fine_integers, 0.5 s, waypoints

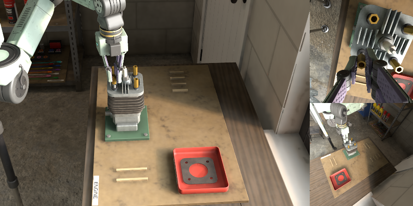R 557 5 250, 0 0 -100, 97 25 0, 12. Base. Camera 593 -1036 1005, 7 76 -64, 100 -7 2
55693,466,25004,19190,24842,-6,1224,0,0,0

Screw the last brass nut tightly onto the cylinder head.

55748,476,24376,19164,24806,-118,43,-2,-2,1
